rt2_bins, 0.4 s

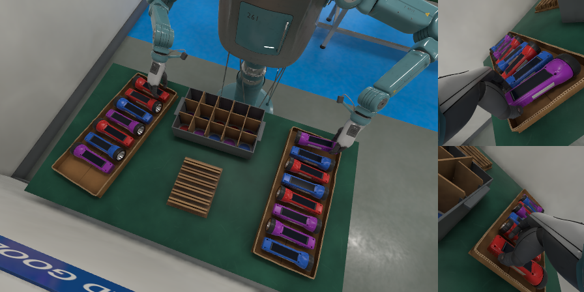R 435 -330 839, 0 0 -100, 99 -17 0, 27, tips 15 17 124, 16 76 125, 6 43 74. L 433 419 845, 0 0 -100, -100 5 0, 22, tips 15 -21 124, 15 -74 125, 6 -44 69. Base. Camera 910 66 1642, -37 -9 -93, -33 94 5

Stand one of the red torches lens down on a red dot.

0 129 128 109 128 128 128 182 128 128 128 128 128 128 128 128 128 128 123 176 128 129 128 234 128 128 128 128 128 128 128 128 127 128 128 128
